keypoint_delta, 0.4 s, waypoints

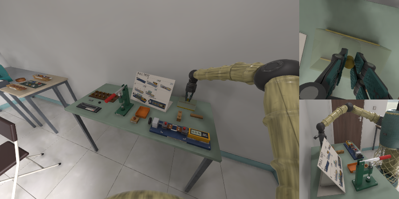R 363 533 775, 0 100 0, 90 0 -44, 18. Base. Camera 626, 0 57 82, 100 0 0

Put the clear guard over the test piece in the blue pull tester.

R499471499516501491484501507 B500500500
